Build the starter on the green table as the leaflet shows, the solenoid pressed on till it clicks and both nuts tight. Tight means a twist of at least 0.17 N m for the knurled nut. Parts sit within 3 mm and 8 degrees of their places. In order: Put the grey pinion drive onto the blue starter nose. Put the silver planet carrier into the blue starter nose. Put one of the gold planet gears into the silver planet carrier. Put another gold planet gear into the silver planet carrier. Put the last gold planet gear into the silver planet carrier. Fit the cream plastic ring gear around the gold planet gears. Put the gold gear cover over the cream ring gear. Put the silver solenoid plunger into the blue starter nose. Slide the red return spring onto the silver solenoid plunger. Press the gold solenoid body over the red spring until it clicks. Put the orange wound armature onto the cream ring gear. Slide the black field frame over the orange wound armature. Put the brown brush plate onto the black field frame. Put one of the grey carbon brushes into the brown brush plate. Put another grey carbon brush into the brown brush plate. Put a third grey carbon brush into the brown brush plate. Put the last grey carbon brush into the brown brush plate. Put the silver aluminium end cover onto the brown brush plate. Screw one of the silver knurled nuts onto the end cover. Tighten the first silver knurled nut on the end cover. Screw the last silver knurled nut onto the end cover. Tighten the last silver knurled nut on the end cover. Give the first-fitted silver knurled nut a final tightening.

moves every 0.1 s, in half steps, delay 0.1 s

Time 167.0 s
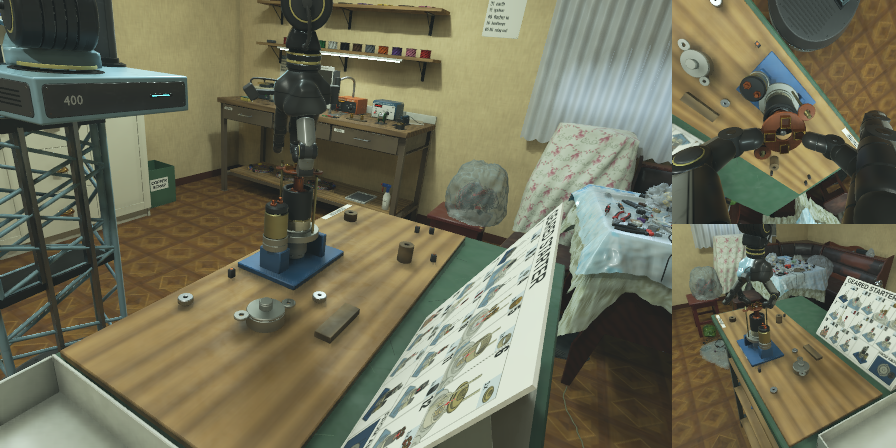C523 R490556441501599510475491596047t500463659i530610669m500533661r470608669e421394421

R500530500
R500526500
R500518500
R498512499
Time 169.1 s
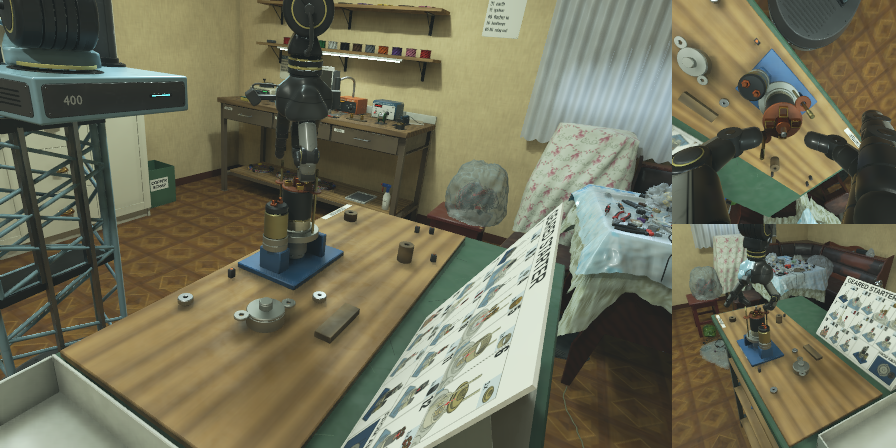C523 R493552442502600510477491597052t500461662i530610669m500536663r470611667e421393422

R605466523501514503500i500513490r500511491
R624510526501514503500i500509493r500507494
R627540525499514502500t500500499
R620554526497512501500i500502498r500503497
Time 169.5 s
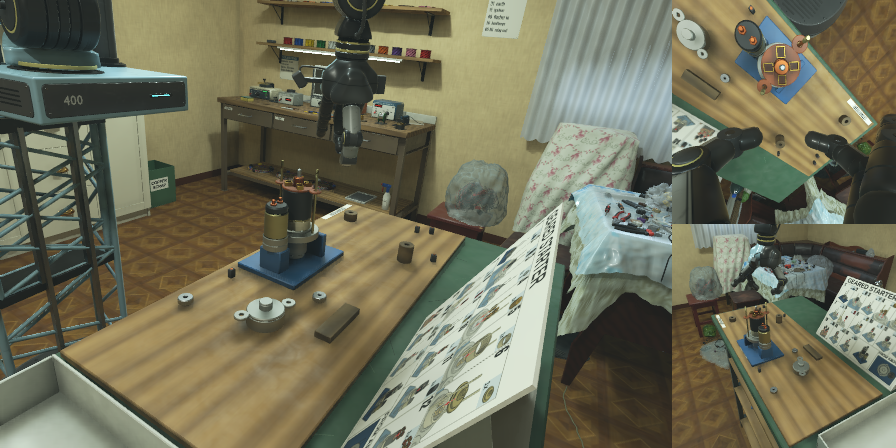C523 R513550446501600510485491598052t500461662i530623659m500537663r470622659e429397423

R616564525498512499500
R612574523498510499500
R609580521498510499500i500503497
R606584522498510499500
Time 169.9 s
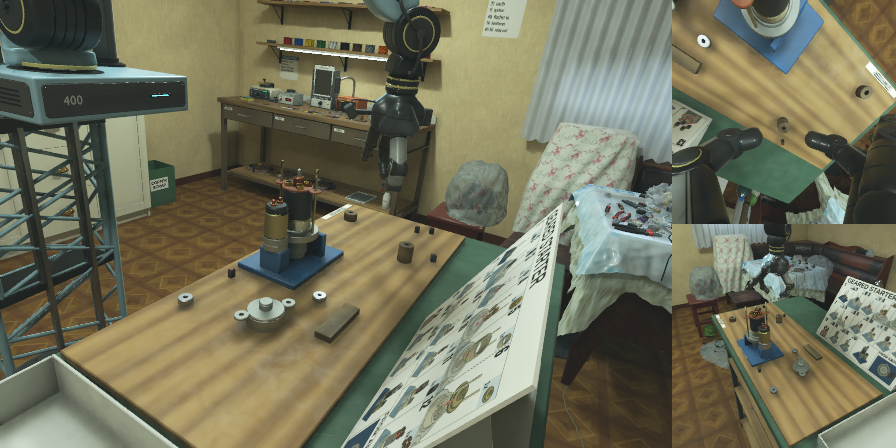C523 R536563451500600509494491599052t500461661i530622660m500537663r470624657e451414425

R603588522499510497500
R597592521499510497500
R592596518499510497500
R577590516499510497500
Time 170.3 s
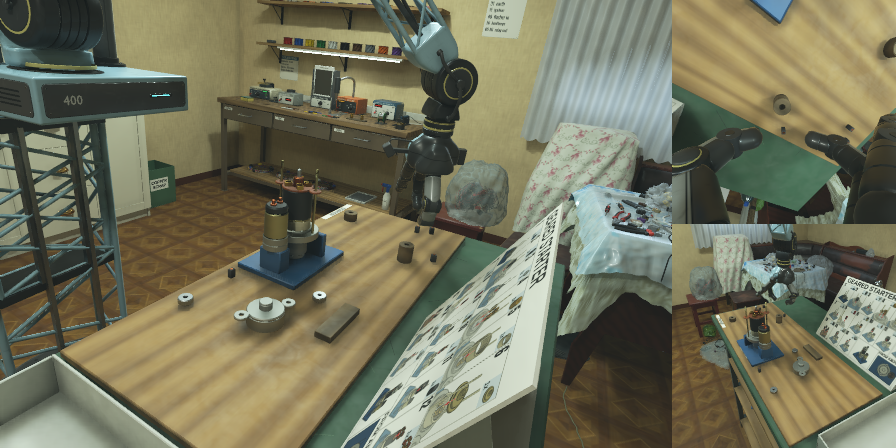C523 R557581455499600508501492600052t500461660i530622659m500537663r470624657e469435429

R557578511499508497500
R535556507499506497500
R520538502499504497500
R509524501
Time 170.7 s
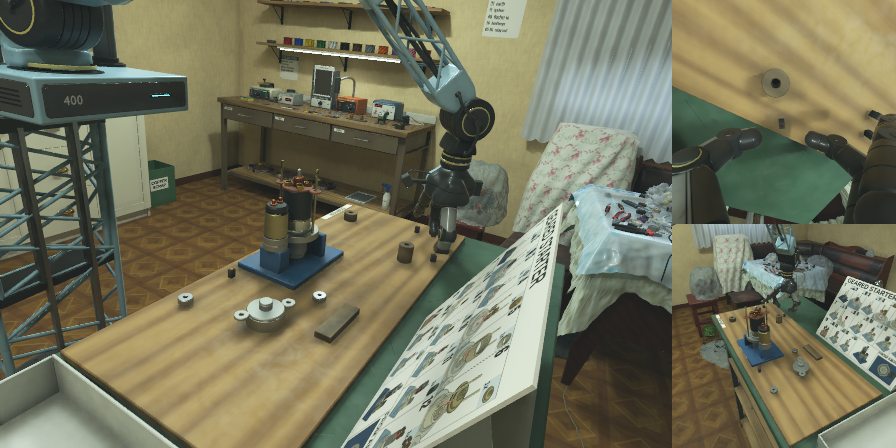C523 R568596457499600508506492599052t500461660i530622659m500537663r470624657e479453433

R503514499
hold
hold
hold
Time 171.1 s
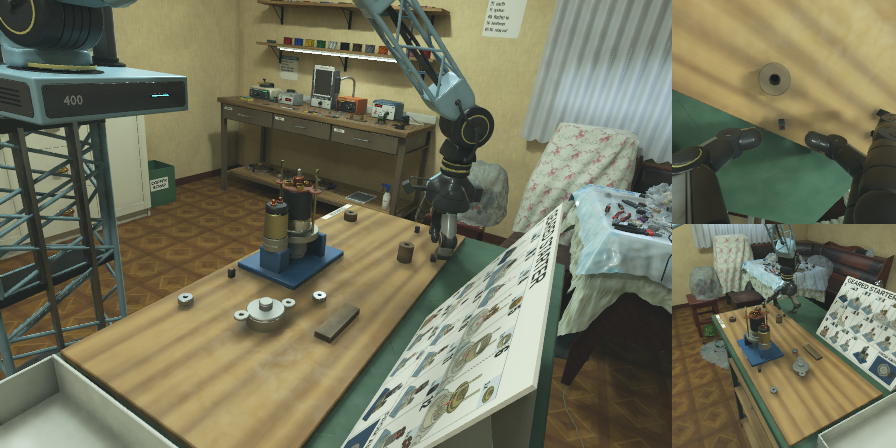C523 R569598457500600508507492599052t500461660i530622659m500537663r470624657e481456434

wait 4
R500502500t500503497i500503497m500498497
Rt500506497m500494497
Rt500509498m500491498
Rt500510499i500503497m500490499
